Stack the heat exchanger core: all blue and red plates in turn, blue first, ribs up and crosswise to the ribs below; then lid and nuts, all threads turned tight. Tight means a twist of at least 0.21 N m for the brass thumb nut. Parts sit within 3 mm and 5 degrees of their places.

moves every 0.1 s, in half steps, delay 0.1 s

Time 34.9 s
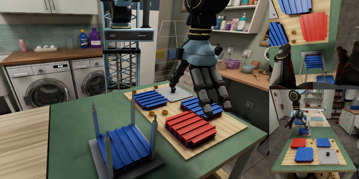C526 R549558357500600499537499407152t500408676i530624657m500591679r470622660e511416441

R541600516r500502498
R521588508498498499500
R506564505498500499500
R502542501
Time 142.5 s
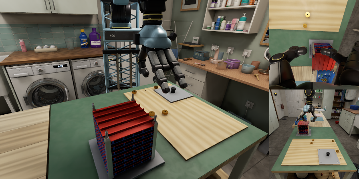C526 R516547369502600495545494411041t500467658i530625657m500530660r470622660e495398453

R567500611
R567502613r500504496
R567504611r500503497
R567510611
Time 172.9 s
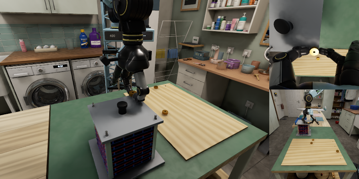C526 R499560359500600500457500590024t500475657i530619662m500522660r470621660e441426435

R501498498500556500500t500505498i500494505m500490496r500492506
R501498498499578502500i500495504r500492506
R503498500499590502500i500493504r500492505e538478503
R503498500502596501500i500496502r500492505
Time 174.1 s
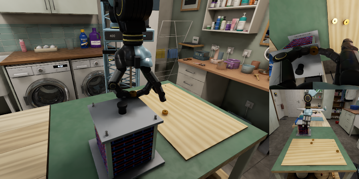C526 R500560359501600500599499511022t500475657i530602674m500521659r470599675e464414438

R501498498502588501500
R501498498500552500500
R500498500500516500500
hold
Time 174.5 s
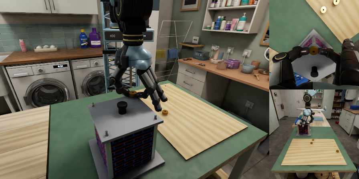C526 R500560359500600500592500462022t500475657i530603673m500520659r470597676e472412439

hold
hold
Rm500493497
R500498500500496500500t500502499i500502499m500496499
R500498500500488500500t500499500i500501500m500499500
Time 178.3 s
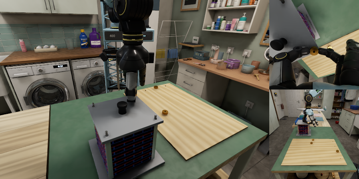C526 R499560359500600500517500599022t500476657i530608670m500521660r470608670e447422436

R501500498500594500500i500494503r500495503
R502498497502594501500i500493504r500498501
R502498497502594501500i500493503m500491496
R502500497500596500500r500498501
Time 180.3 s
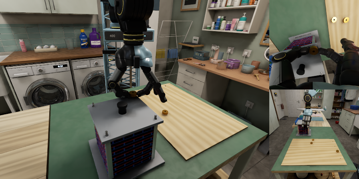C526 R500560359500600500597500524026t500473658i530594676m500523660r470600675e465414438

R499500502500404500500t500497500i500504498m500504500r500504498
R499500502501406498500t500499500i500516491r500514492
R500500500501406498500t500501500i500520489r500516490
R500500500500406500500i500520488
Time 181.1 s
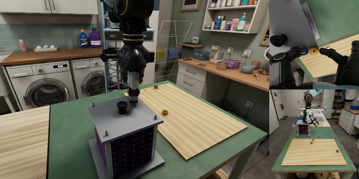C526 R500560359500600500489500599033t500471658i530621659m500527660r470615665e446422436

R500502500501444498500r500506495
R500500500501480498500r500505496
Rr500505496
R502500501
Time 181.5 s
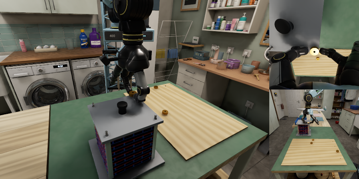C526 R499560359500600500456500590033t500471658i530624657m500527660r470622660e441426435

hold
Rr500502498
Rt500503500m500497500r500502498
Rt500505500m500495500
Rm500495500
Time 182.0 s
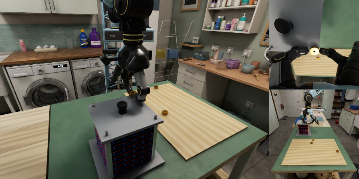C526 R500560359500600500456500590030t500472658i530624657m500525660r470623659e441426435

Rt500504500m500499500
Rt500499500
Rt500500499i500499501m500496498r500502498
Rt500502498i500495504m500491496r500498501
Rt500504498i500493506m500489495r500494505
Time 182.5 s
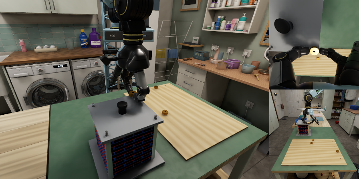C526 R500560359500600500456500590026t500475657i530624658m500523660r470622660e441426435

R500500500500514500500i500492506r500492506e500498500
R501498498499542502500t500505498i500492506m500490496r500494505
R501498498499568502500i500492506r500496503
R501498498500584500500i500492505r500498501
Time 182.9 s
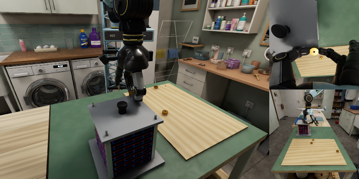C526 R500560359500600500476500597023t500475657i530614665m500522659r470610669e442425435

R501498498500590500500i500492505
R500498500500592500500i500492505r500499501
R503498500500594500500i500492505r500496502
R503500500502594501500i500492504
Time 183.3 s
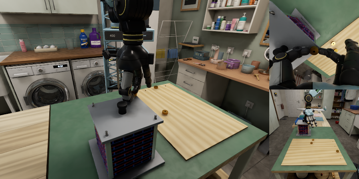C526 R500560359500600500543500590023t500476657i530604672m500522660r470609670e450420436

R500498500502592501500
R500498500500594500500r500495502
R500498500500596500500i500496501r500495503
R500500500502596501500r500494503
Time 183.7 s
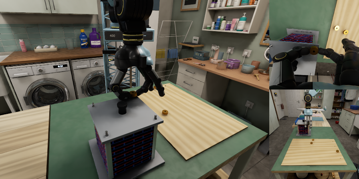C526 R500560359501600500588500548022t500475657i530598675m500521659r470603673e460415437

R500500500500596503500
R502498501500598503500e542488507
R502498501500576500500r500497501
R500500500500536500500
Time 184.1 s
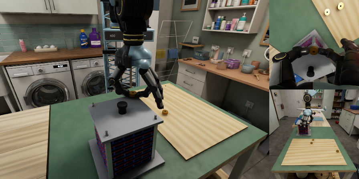C526 R500560359500600500595500469022t500475657i530594676m500520659r470597675e470412438

hold
hold
R500498500500494500500t500504499m500494498
R502498501500486500500t500501499m500498499
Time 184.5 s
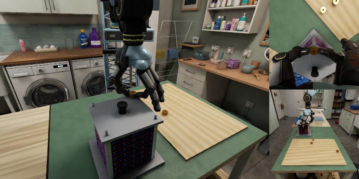C526 R500560359500600500592500461022t500475657i530594676m500520659r470595676e471412439

R502500501500470500500t500499500m500500499
R502500501500454500500m500501500
R500500500500430500500t500499500
R500500500500410500500m500501500
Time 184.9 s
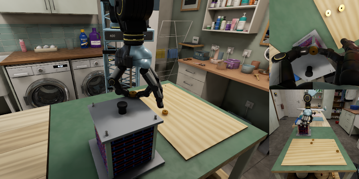C526 R500560359500600500598500482025t500473658i530594676m500522660r470595676e469413438

R500500500500402500500t500497500i500504498m500504500r500504498
R499500502498404499500t500496500
R499500502501404498500
R497500500501404498500t500499500i500511494m500502500r500512494
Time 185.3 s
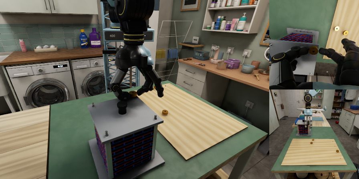C526 R500560359500600500582500557031t500470657i530597674m500525660r470598675e459416437

R498500499500406500500t500501500i500518490r500519489
R500500500498408499500i500516491r500518489
R502500501498408499500i500515490r500512491
R499500502500408500500i500510492r500507494
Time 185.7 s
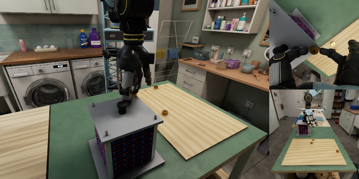C526 R500560359500600500532500595033t500470657i530613666m500526660r470615665e450420436

R498500499500408500500i500508494
R498500499501414498500r500505496
R500502500501444498500i500502498
R500500500r500505496
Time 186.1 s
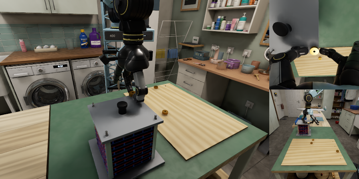C526 R499560359500600500459500591032t500471657i530624657m500527660r470621661e441426435

Rr500503497
Ri500501499
Rt500501500m500499500
Rt500505500m500495500
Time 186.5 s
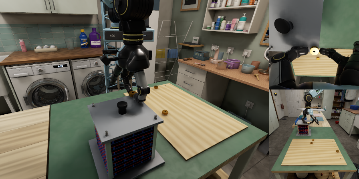C526 R499560359500600500456500590032t500471657i530624657m500527660r470621660e440427435

hold
Rm500495500
Rt500503501m500501500
Rm500501500
Rt500499499i500499501m500496498r500503497
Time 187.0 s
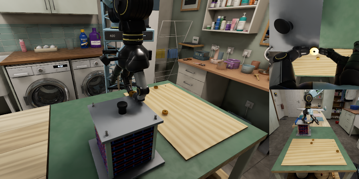C526 R499560359500600500457500590025t500476658i530624657m500524660r470621660e440427435

Rt500501498i500495504m500491497r500499500
R500500500500502500500t500503497i500493506m500488495r500496504
R500500500500528500500i500492506m500490496r500494505
R501500498500558500500t500505498i500492506m500490496r500494504
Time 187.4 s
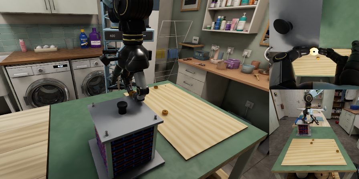C526 R499560359500600500459500591022t500476657i530619661m500521659r470617664e440427435

R501498498499578502500i500492506r500494504
R501498498499586502500i500492505r500494504
R501498498500590500500i500492505r500493505
R501498498500594500500i500492505r500493504
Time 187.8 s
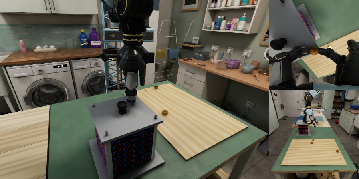C526 R500560359500600500517500599022t500476657i530609668m500521660r470609669e447422436

R500500500502596501500i500492505r500496502e539480504
R501498498502594501500i500492504r500500499
R501498498500594500500i500491504r500497501
R501500498499594502500r500495503
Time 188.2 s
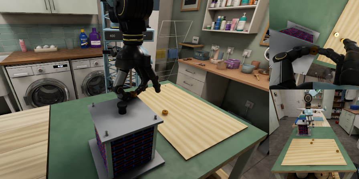C526 R500560359500600500577500563022t500476657i530600674m500521660r470604672e456417437

R501498498500596503500i500496502r500493504
R501500498502598501500
R501500498500598500500
R500498500500590500500
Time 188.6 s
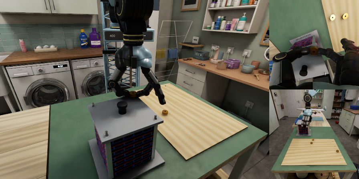C526 R500560359500600500600500495021t500476657i530595676m500520659r470598676e466413438

R500498500500556500500
hold
hold
hold
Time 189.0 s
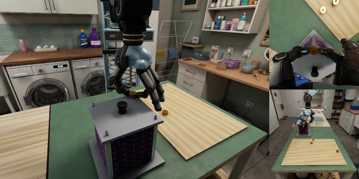C526 R500560359501600500592499461022t500475657i530594676m500520660r470597676e472412439

R500500500500494500500t500503499m500496498
R500500500500488500500t500501500m500499500
R500500500500472500500t500499500m500501500
R500500500500454500500
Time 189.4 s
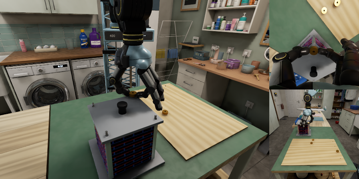C526 R500560359501600500595499468023t500475658i530594676m500521660r470597676e471412439

R500500500500430500500t500499500m500501500
R500500500500410500500t500499500
R500500500500402500500t500496500m500504500
R500500500500402500500t500495499m500504499
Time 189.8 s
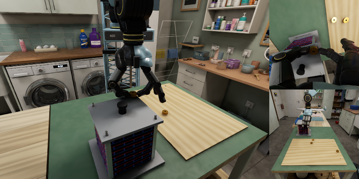C526 R500560359500600500597500524026t500473658i530594676m500522660r470597676e464414438

R499500502500404500500t500497500i500506497m500504500r500505497
R499500502500406500500t500499500i500518491r500515491
R500500500500406500500t500501500i500520489r500520487
R500500500501406498500i500518488r500516489
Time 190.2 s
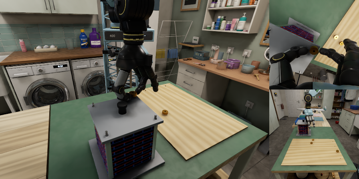C526 R500560359500600500556500583034t500469657i530606671m500527660r470606671e455418437

R498500499500408497500t500501501i500512491r500513490
R497500500498410499500i500509492r500509493
R499500502500410500500i500506495e456528495
R500500500500412500500
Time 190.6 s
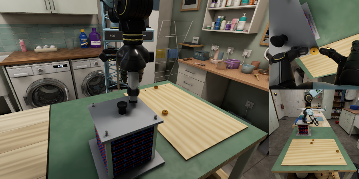C526 R499560359500600500489500599033t500470658i530621660m500527660r470623659e445423436

R498502499500444500500i500502498r500501499
R500500500500480500500
hold
hold
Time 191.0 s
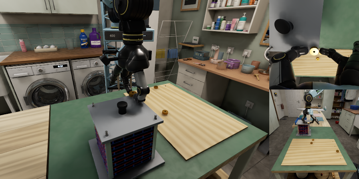C526 R499560359500600500456500590033t500471658i530624657m500527660r470624657e440427435

Rt500502500m500499500
Rt500505500m500495500
hold
Rt500504500m500495500
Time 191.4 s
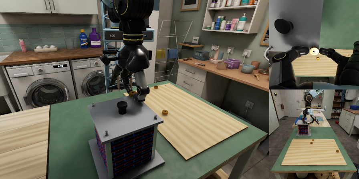C526 R499560359500600500456500590028t500473658i530624657m500524660r470624657e440427435

Rt500503500m500500499
Rt500499499m500498499
Rt500501498i500497503m500494497r500496504
Rt500503497i500494505m500490496r500493506
R500500500500504500500t500504498i500492506m500490496r500493506
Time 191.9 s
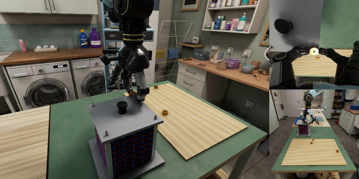C526 R499560359500600500456500590024t500475657i530623658m500523660r470623659e440427435

R501500498500528500500t500505498i500492506m500490496r500492506
R501498498500558500500i500492506r500492506
R501498498500578500500i500492505r500492506
R501500498500586500500i500492505r500492505
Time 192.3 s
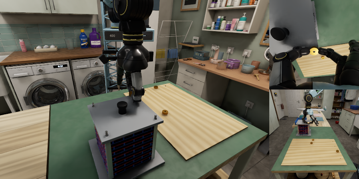C526 R499560359500600500484500599023t500476657i530613666m500522660r470613666e442425435

R503500500500590500500i500492505r500492505
R500498500500594500500i500493504r500493504
R500500500502594501500i500493504r500493504
R503500500502594501500i500493504
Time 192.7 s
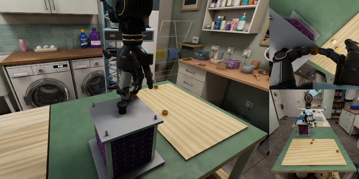C526 R499560359501600500551500586023t500476657i530604671m500521660r470604672e451419436

R501500498500594503500i500494503r500495502
R501500498499594502500i500494503
R501498498500596500500r500497501
R500500500502598501500r500496501
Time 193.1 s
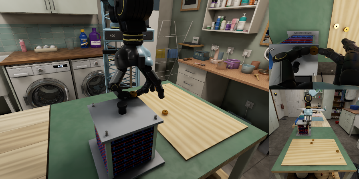C526 R500560359500600500595500532023t500475657i530596675m500521659r470598675e461415437

R501500498502598501500
R501500498499590502500
R500500500499556502500
hold
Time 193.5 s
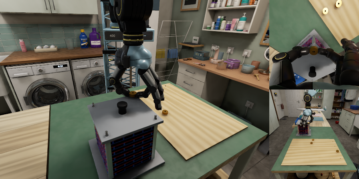C526 R500560359500600499593500464022t500475657i530595676m500520659r470594676e471412439

hold
hold
R500500500500494500500t500503499m500496498
R500500500500488500500t500500499m500499500
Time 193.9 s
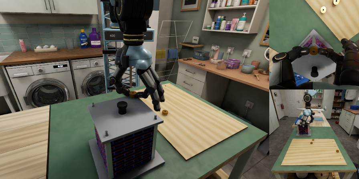C526 R500560359500600500592500462022t500475657i530595676m500520659r470594676e472412439

R500500500500472500500t500499500m500501500e478508496
R500500500500454500500t500499500
R498500499501430498500t500499500m500501500
R500500500501410498500i500502499m500502500r500502499
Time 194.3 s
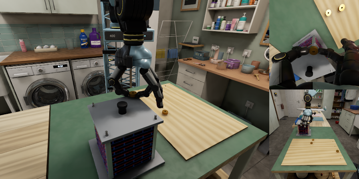C526 R500560359500600500599500488025t500473657i530595676m500522660r470594676e468413438

R500500500500402500500t500496500i500504498m500505500r500504498
R500500500500404500500t500496500m500505500
R499500502500404500500t500497500i500510495m500503500r500510495
R497500500500404500500t500500501i500515492r500517491
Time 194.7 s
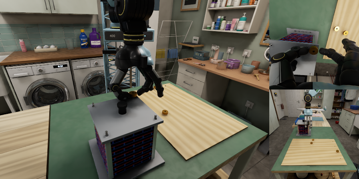C526 R500560359500600500582500557033t500470657i530599674m500526660r470597674e459416437

R499500502500406500500i500516490r500516491
R500500500501408498500i500515490r500516489
R500500500500408497500t500501500i500512491r500512491
R498500499498408499500i500508493r500509493
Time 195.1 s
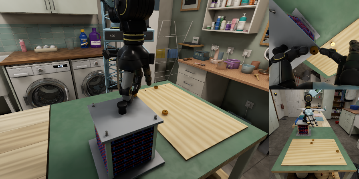C526 R500560359500600500532500595033t500470658i530616664m500527660r470615664e449421436

R500500500500408500500
R502500501500414500500i500504496r500502498
R500502500500444500500i500505496
hold
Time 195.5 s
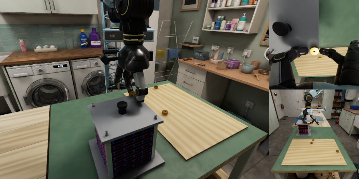C526 R500560359500600500459500591033t500471658i530620661m500527660r470624658e441426435

Ri500504496
hold
Ri500501499
hold
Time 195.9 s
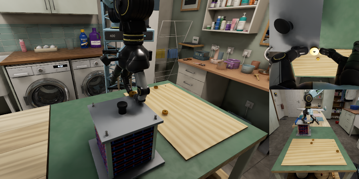C526 R499560359499600500456500590033t500471658i530624657m500527660r470624657e440427435

Rt500503500m500497500
Rt500505500m500495500
hold
Rt500504500m500495500
Rt500498500m500499500
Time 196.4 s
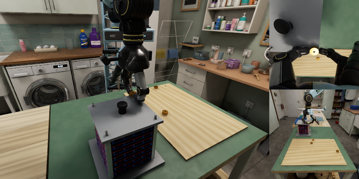C526 R499560359500600500457500590025t500475658i530625657m500523660r470624657e440427435

Rt500500499i500498502m500496498r500498502
Rt500503497i500493506m500493496r500494505
Rt500505497i500493506m500490495r500493506
R501498498500512500500i500492506m500491496r500492506
R501498498500542500500t500505498i500492506m500490496r500492506
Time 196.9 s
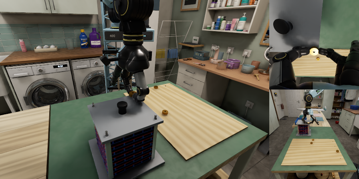C526 R499560359500600500458500591023t500475657i530619662m500522659r470619662e440427435

R501498498500568500500i500492506r500492506
R502498501500584500500i500492505r500492505
R503498500500590500500i500492505r500492505
R501498498500592500500i500492505r500492505e535478504
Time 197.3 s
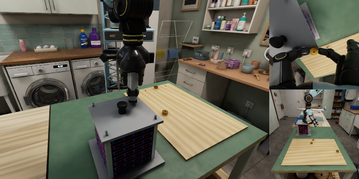C526 R499560359500600500509500600023t500475657i530609669m500521659r470609669e446423436

R501498498500592500500i500492505r500492505
R500498500500594500500i500493504r500492504
R501498498502594501500
R503498500502594501500r500495502
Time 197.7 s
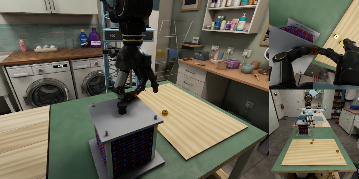C526 R500560359501600500572500570023t500475657i530600674m500521659r470599674e454418437

R501498498500596503500
R500498500499596502500i500498501r500497501
R500498500500596500500
R500498500500598500500
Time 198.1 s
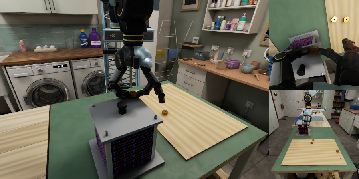C526 R500560359500600500600500504022t500475657i530598675m500521659r470595676e464414438

R500498500502576501500
R500498500502536501500
hold
hold
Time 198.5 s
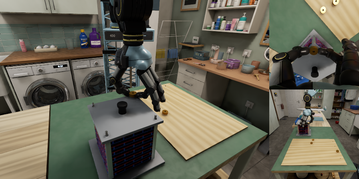C526 R500560359500600500592500461022t500475657i530597676m500520659r470594676e472412438

hold
R500498500500494500500t500503499m500496499
R500498500500486500500t500501500m500499500
R502498501500472500500t500499500m500501500
